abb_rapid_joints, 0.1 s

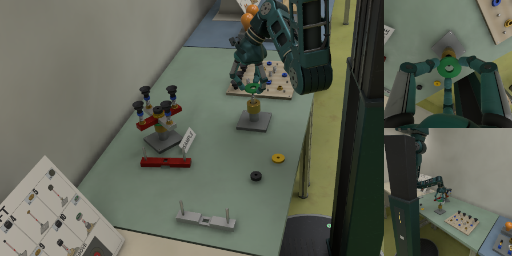R joints 73 -17 129 40 -100 112, 205 -173 146, 0 0 -100, -99 -11 0, 49, tips 0 -29 152, 29 17 152, -31 18 152. Torso joints 813. Base. Camera 209 1030 877, 14 -80 -59, -99 -8 -12
MoveAbsJ [73.5,-17.1,129.1,40.3,-100.5,112.1], vmax, fine, tool0;
g_MoveTo 48.7;
Set_thumb [0.0,-28.6,152.4];
Set_index [29.0,16.8,152.5];
Set_middle [-31.0,17.9,151.9];
Set_torso [813.1];
Set_base [0.0,0.0,0.0];

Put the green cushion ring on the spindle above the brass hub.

MoveAbsJ [73.5,-17.8,125.9,39.9,-97.3,109.4], vmax, fine, tool0;
g_MoveTo 34.1;
Set_thumb [0.0,-23.2,150.9];
Set_index [22.0,13.3,150.6];
Set_middle [-24.9,14.4,150.4];
